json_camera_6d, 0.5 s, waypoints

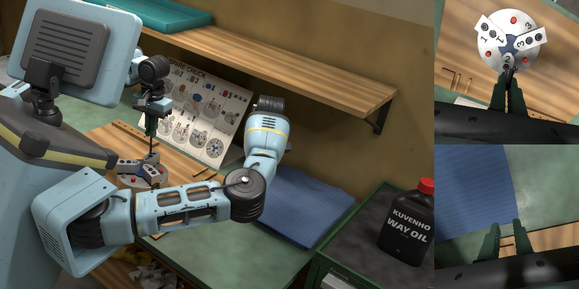R 120 84 1343, -11 86 50, -65 32 -69, 22. L -203 -36 1411, -11 86 50, -89 -31 34, 6. Base. Camera 893, 11 -86 -50
{"right": {"position": [0.120, 0.084, 1.343], "rotation": [0.754, 0.397, -0.522, -0.647, 0.316, -0.694], "gripper": 0.022}, "left": {"position": [-0.203, -0.036, 1.411], "rotation": [-0.449, 0.402, -0.798, -0.886, -0.314, 0.340], "gripper": 0.006}, "base": [0.000, 0.000, 0.000]}

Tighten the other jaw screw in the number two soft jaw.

{"right": {"position": [0.120, 0.084, 1.344], "rotation": [0.754, 0.397, -0.523, -0.647, 0.316, -0.694], "gripper": 0.022}, "left": {"position": [-0.199, -0.035, 1.411], "rotation": [0.659, 0.440, -0.610, -0.744, 0.261, -0.615], "gripper": 0.000}, "base": [0.000, 0.000, 0.000]}
